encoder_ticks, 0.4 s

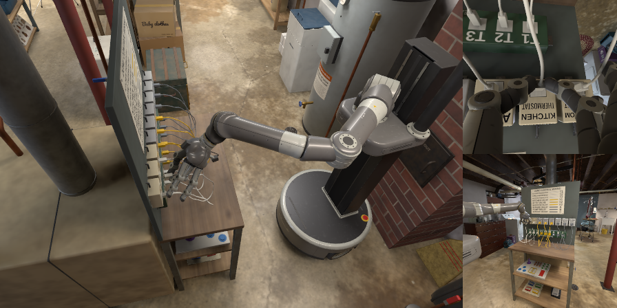R joints -40 91 -97 74 -38 -70 72, 929 44 1050, 73 3 -69, 2 100 7, 8, tips 0 -17 175, 30 95 176, 0 15 177, -30 96 176. Torso joints 815. Base. Camera 949 682 1919, -23 -59 -77, -95 32 3
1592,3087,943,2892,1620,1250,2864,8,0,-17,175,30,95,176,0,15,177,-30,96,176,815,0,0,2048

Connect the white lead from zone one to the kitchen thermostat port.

1614,3086,943,2851,1609,1262,2878,0,0,4,165,30,96,176,0,-15,161,-30,96,176,815,0,0,2048
